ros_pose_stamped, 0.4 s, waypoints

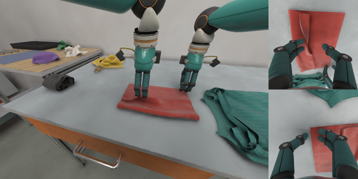R 582 -112 184, 0 1 -100, -100 0 0, 26, tips 0 -22 146, 12 21 147, -12 21 147. L 468 56 224, 14 -1 -99, 99 1 14, 50, tips 0 34 146, 12 -33 147, -12 -33 147. Base. Head 14 35. Camera 193 22 410, 79 20 -58, 25 -97 0
right_pose: {position: {x: 0.5820, y: -0.1117, z: 0.1839}, orientation: {x: -0.707, y: 0.707, z: 0.005, w: 0.002}}
right_gripper: {position: 0.0264}
right_thumb: {thumb_x: 0.0000, thumb_y: -0.0225, thumb_z: 0.1457}
right_index: {index_x: 0.0115, index_y: 0.0214, index_z: 0.1471}
right_middle: {middle_x: -0.0115, middle_y: 0.0207, middle_z: 0.1465}
left_pose: {position: {x: 0.4677, y: 0.0556, z: 0.2240}, orientation: {x: 0.703, y: 0.708, z: 0.048, w: 0.054}}
left_gripper: {position: 0.0497}
left_thumb: {thumb_x: 0.0000, thumb_y: 0.0337, thumb_z: 0.1458}
left_index: {index_x: 0.0115, index_y: -0.0332, index_z: 0.1470}
left_middle: {middle_x: -0.0115, middle_y: -0.0331, middle_z: 0.1472}
base: {forward: 0.0000, left: 0.0000, turn_left: 0.000}
head: {pan: 0.249, tilt: 0.619}

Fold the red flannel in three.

right_pose: {position: {x: 0.5826, y: -0.1121, z: 0.1761}, orientation: {x: -0.707, y: 0.707, z: 0.004, w: 0.003}}
right_gripper: {position: 0.0263}
right_thumb: {thumb_x: 0.0000, thumb_y: -0.0226, thumb_z: 0.1457}
right_index: {index_x: 0.0115, index_y: 0.0215, index_z: 0.1470}
right_middle: {middle_x: -0.0115, middle_y: 0.0206, middle_z: 0.1473}
left_pose: {position: {x: 0.4681, y: 0.0559, z: 0.2243}, orientation: {x: 0.703, y: 0.708, z: 0.048, w: 0.054}}
left_gripper: {position: 0.0499}
left_thumb: {thumb_x: 0.0000, thumb_y: 0.0332, thumb_z: 0.1457}
left_index: {index_x: 0.0115, index_y: -0.0333, index_z: 0.1469}
left_middle: {middle_x: -0.0115, middle_y: -0.0332, middle_z: 0.1471}
head: {pan: 0.251, tilt: 0.621}
